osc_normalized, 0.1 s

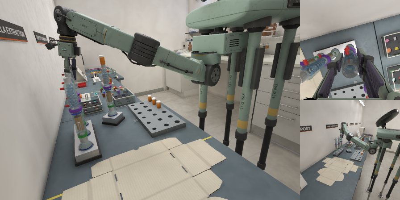R 826 -204 1077, 20 -6 -98, -25 -97 0, 33. Base. Camera 758 586 1200, -34 -87 -36, -91 40 -8

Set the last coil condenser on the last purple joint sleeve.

[0.000, 0.000, -0.018, 0.000, 0.000, 0.000, 0.51, 0.000, 0.000, 0.000]
